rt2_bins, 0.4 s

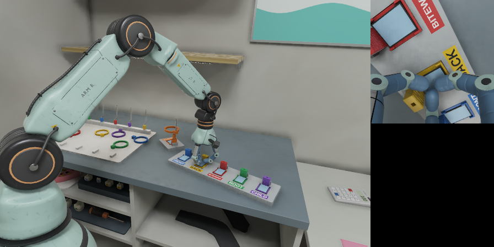R 417 -298 26, -4 1 -100, -21 98 2, 9, tips 0 -14 132, 11 6 132, -10 6 132. Base. Camera -365 -470 487, 89 28 -35, 31 -95 4

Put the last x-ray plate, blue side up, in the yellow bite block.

0 128 128 122 128 128 128 242 128 129 128 128 128 128 128 129 128 128 128 128
